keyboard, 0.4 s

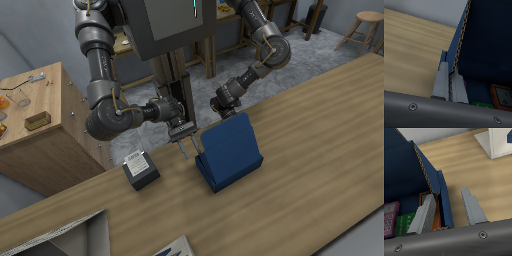R -67 625 401, 39 47 -79, -90 0 -44, 41. L 162 654 474, 47 28 -84, -87 -1 -49, 2. Base. Camera 762, -9 76 65, 99 11 0

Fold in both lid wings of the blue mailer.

R> a16 r38 s11 i9 q13 j11 z4 L> x2
